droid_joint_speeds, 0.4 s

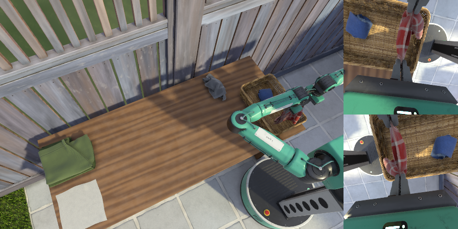R joints 93 39 -87 129 95 -84 0, 417 -87 1021, -1 15 -99, 100 0 -1, 2. L joints 94 31 -88 125 95 -84 5, 420 39 1023, -1 -13 -99, -100 -1 1, 4. Torso joints 637. Base. Camera 136 956 2326, 39 -19 -90, -43 -90 1

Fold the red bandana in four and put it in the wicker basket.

[0.00, 0.00, -0.07, 0.05, -0.05, 0.06, 0.05, 1.00, -0.01, 0.00, -0.07, 0.06, -0.05, 0.06, 0.05, 1.00, -0.006, 0.000, 0.000, 0.000]
